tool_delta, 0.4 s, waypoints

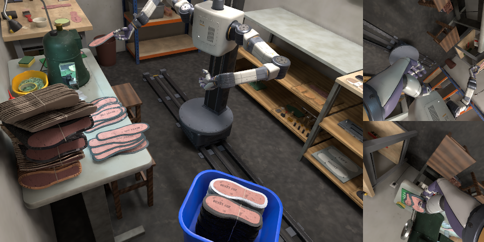R -415 834 1867, -93 0 -36, -2 100 6, 0, tips 15 38 124, 21 53 125, 5 53 125, -13 47 122, -28 49 109. L 165 798 1321, -35 -7 93, 14 -99 -2, 39, tips 15 -20 125, 21 -74 125, 4 -74 125, -13 -75 121, -28 -77 109. Base. Camera 1706, 4 65 76, 100 -6 0

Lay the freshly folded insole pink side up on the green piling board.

R515567613495525510500t501514495i500493497m500496498r500500500l500500500 L499500500500500500499t500500500i500500500m500500500r500500500l500500500
